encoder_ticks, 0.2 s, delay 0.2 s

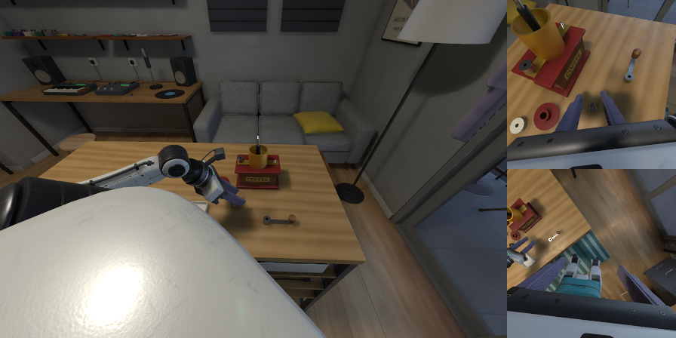R joints 153 10 -116 76 -28 99 -125, 370 -40 435, 0 0 -100, 0 -100 0, 128. L joints -50 49 41 141 59 -65 4, 341 370 46, 54 -14 -83, -25 -97 0, 44. Torso joints 392. Base. Head 47 42. Camera 127 61 508, 51 54 -67, 73 -68 0
3794,2159,723,2909,1727,3175,631,128,1483,2607,2511,3647,2722,1305,2096,44,392,0,0,2048,2583,2525

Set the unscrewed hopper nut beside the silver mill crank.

3795,2159,724,2908,1727,3176,630,128,1477,2568,2508,3650,2709,1304,2069,44,392,0,0,2048,2583,2525
